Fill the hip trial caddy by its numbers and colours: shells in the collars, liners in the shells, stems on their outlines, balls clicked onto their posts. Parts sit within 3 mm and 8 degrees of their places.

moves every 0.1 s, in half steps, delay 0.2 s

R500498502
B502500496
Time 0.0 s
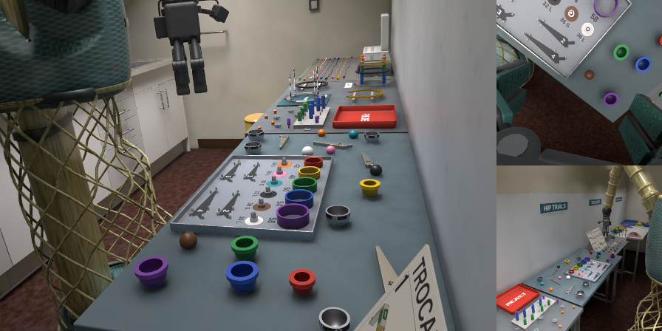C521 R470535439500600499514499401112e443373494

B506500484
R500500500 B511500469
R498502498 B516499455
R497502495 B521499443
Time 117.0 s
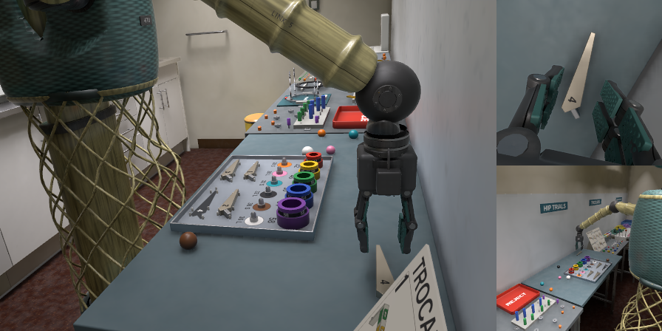C521 R546593392500600500598500481049e452469427

R500550502
R502554502e509546508
R500544502
R500528502500500500500
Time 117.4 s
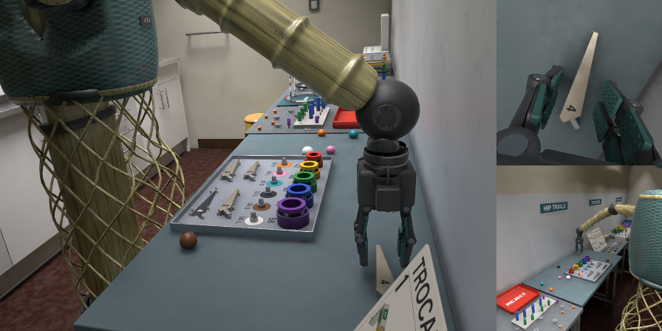C521 R546601392500600500598500481049e453474428

R500510500
hold
hold
R500498500500500500460
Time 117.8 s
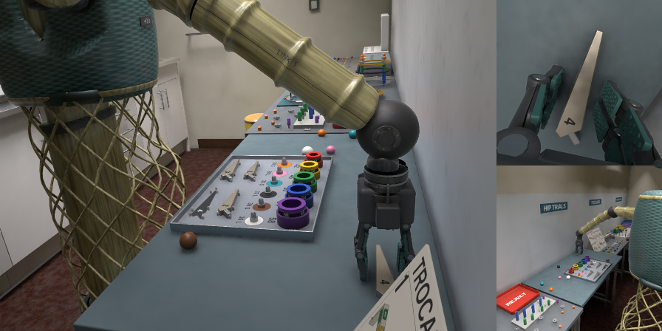C521 R546607392500600500598500481049e455480430

R500498502500500500460
R500498502500500500460
R500498502500500500469
R500494502
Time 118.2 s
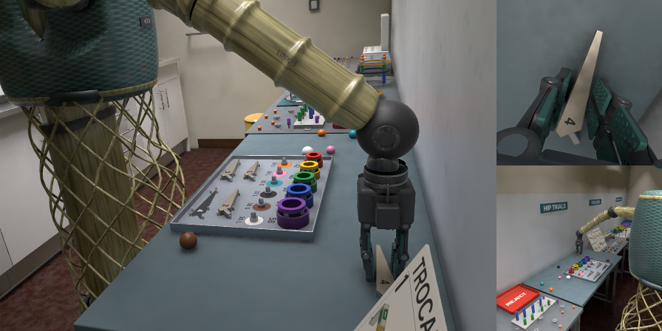C521 R546607392500600500598500481026e455480429

R500474502
R495452505
R480432520
R459426541
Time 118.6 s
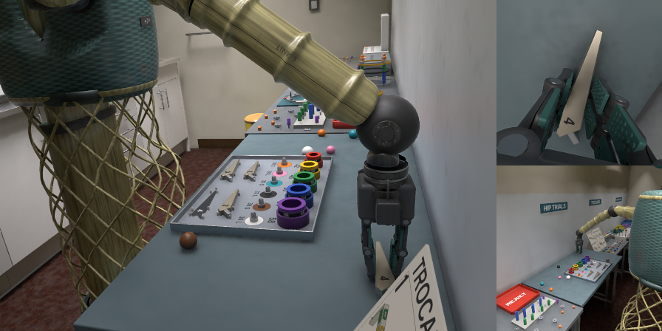C521 R546604392500600500598500481026e454479429

R440440557500502500500e449404471
R427464569e446420473
R422484574e451432480
R420494576502502502500e460444486
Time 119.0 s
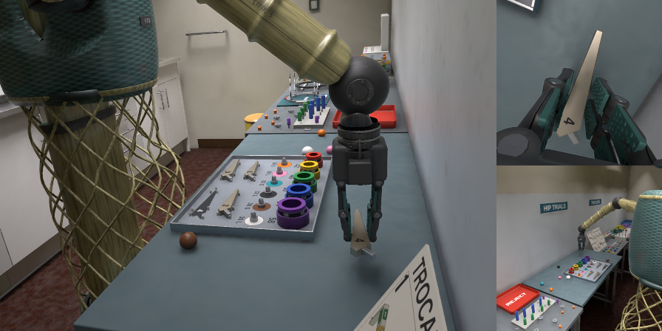C521 R536591401501600500598499480026e446460424

R420496576
R420496576500502502500
R420498576500502502500
R422498576502502502500e483454505
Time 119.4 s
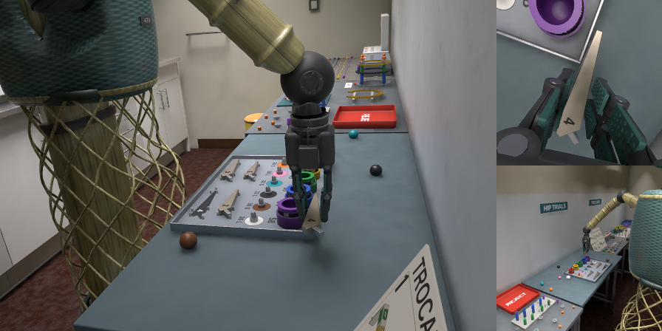C521 R519590417501600500598499479026e436446421

R422500576502502502500e486456507
R420500574500504502500e497454516
R420500576
R422498576
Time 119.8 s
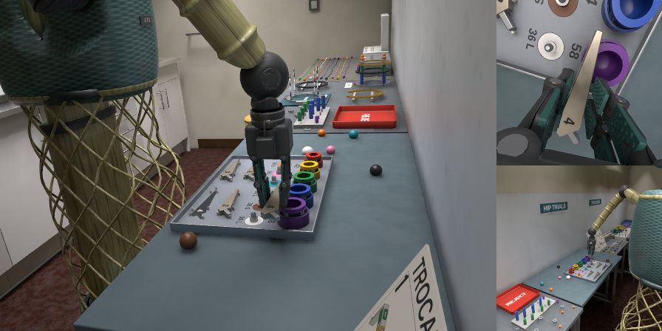C521 R502590433500600500597500477026e433435422

R422498576502502502500e522454535
R420498574e531458541
R420504574500504500500e543462549
R422508574e542476543
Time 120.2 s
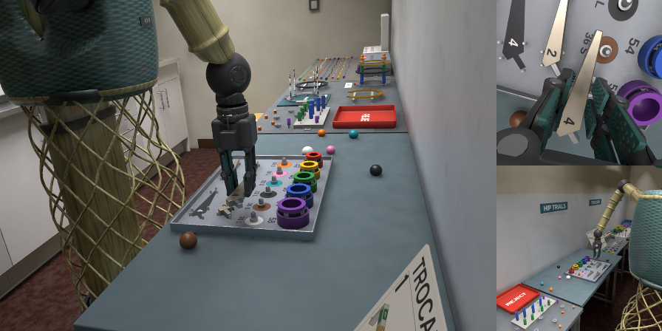C521 R485590449500600500597500475026e436424429

R425518571500502502500e513510505
R433526562e482542466
R453534540
R478532520
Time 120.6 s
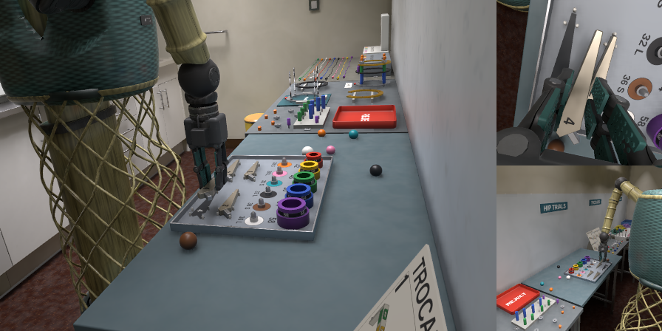C521 R469592465500600499596500473026e443420436

R494520511
R499506506
hold
hold
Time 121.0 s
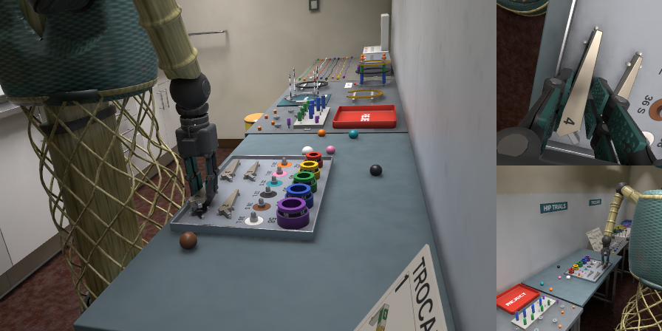C521 R464598469500600500596500473026e440429429

hold
hold
R502498500
R502498500
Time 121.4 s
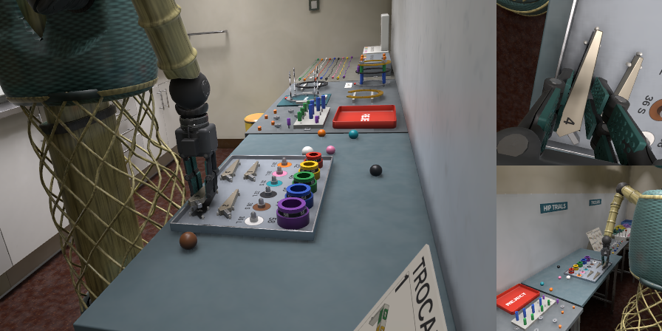C521 R464598469500600500596500473026e440430429

R500500500
hold
hold
hold
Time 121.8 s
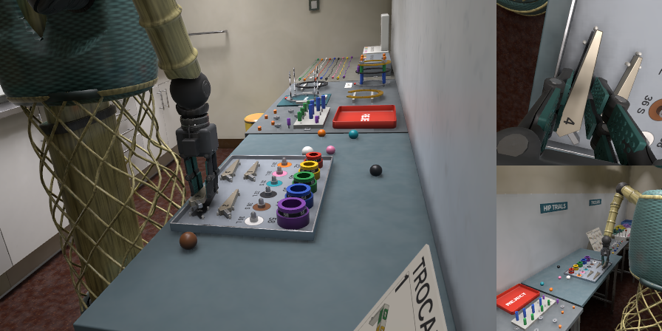C521 R464598469500600500596500473026e440430429

R500512502
R500524502
R500528502
R500522500
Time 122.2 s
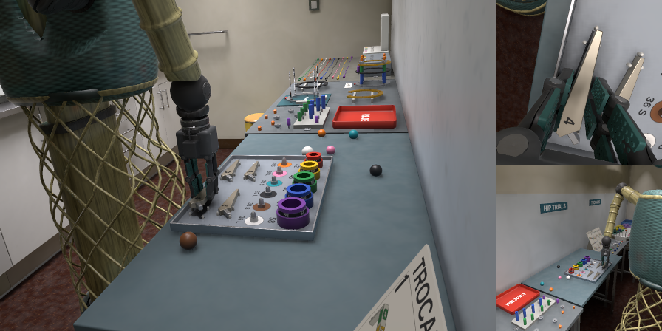C521 R464600469500600500596500473026e440431428

R500512500
hold
hold
hold
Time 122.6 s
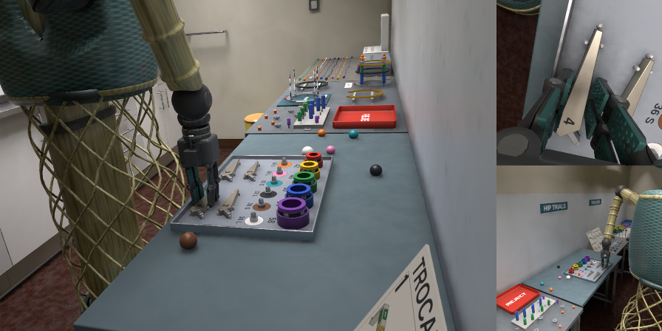C521 R464604469500600500596500473026e441436427

R500500502500498500510
hold
hold
hold
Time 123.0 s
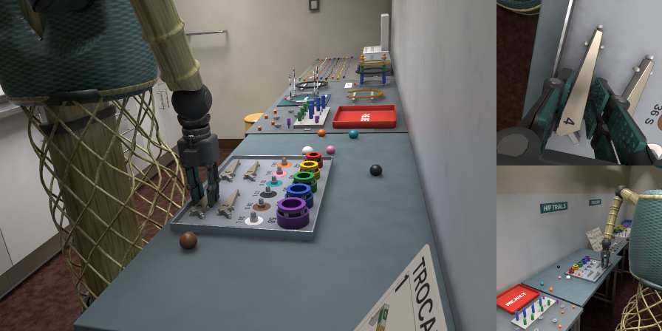C521 R464604469500600500596500474032e441436427

R500496500
R500478498
R499458494
R496444469
